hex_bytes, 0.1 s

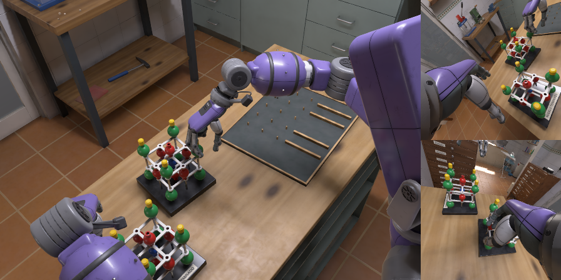R -53 789 707, 6 97 -22, -96 -1 -29, 29, tips 15 25 125, 24 69 126, 6 69 125, -10 41 68. L -272 702 410, 0 100 0, 30 0 -95, 96, tips 15 12 123, 21 -106 124, 4 -106 125, -13 -107 122. Base. Camera 978, -4 73 68, 100 6 0

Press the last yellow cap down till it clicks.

80F8337D3804806804B24800800800800800800800800800800800800800800800800800800000800800800800800800800800800800800800800800800
